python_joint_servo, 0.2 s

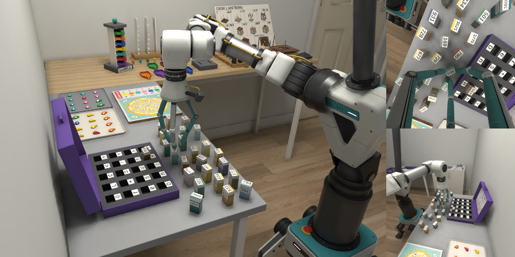R joints 141 53 -99 118 112 -95 68, 595 -215 80, 0 0 -100, 100 -7 0, 30, tips 0 -21 200, 19 11 200, -19 11 200. Torso joints 108. Base. Camera 947 534 594, -42 -76 -49, -88 47 3
arm.servo_j([2.461, 0.923, -1.736, 2.061, 1.963, -1.651, 1.195])
arm.gripper.move(0.030)
arm.move_thumb(0.000, -0.021, 0.200)
arm.move_index(0.019, 0.011, 0.200)
arm.move_middle(-0.019, 0.011, 0.200)
torso.move(0.108)
base.move(0.000, 0.000, 0.000)

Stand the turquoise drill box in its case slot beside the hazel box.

arm.servo_j([2.428, 0.932, -1.750, 2.084, 1.926, -1.622, 1.201])
arm.move_index(0.019, 0.011, 0.199)
arm.move_middle(-0.018, 0.011, 0.199)
